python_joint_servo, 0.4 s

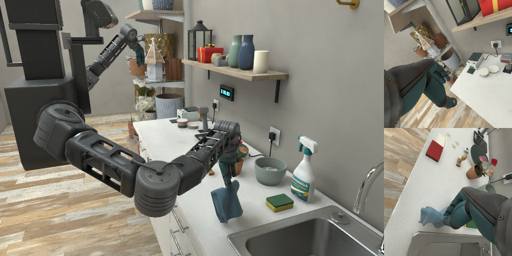R joints 63 51 -63 96 74 -80 -32, 561 -266 1055, 1 -41 -91, 35 85 -38, 0, tips 13 35 124, 18 50 125, 6 45 63, -10 43 56. L joints 83 80 -37 86 44 -109 42, 438 679 1411, 4 8 -100, -48 -87 -9, 52, tips 15 -13 124, 21 -80 126, 4 -80 126, -13 -81 121. Torso joints 457. Base. Camera 134 -1006 1571, 34 88 -33, 93 -36 0
right.servo_j([1.106, 0.889, -1.105, 1.672, 1.291, -1.395, -0.565])
right.gripper.move(0.000)
right.move_thumb(0.013, 0.035, 0.124)
right.move_index(0.018, 0.050, 0.125)
right.move_middle(0.006, 0.045, 0.063)
right.move_ring(-0.010, 0.043, 0.056)
left.servo_j([1.445, 1.391, -0.639, 1.504, 0.772, -1.910, 0.729])
left.gripper.move(0.052)
left.move_thumb(0.015, -0.013, 0.124)
left.move_index(0.021, -0.080, 0.126)
left.move_middle(0.004, -0.080, 0.126)
left.move_ring(-0.013, -0.081, 0.121)
torso.move(0.457)
base.move(0.000, 0.000, 0.000)

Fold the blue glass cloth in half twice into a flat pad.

right.servo_j([1.099, 0.894, -1.095, 1.667, 1.311, -1.385, -0.576])
right.move_thumb(0.016, 0.052, 0.118)
right.move_index(0.020, 0.033, 0.118)
left.move_middle(0.004, -0.081, 0.125)
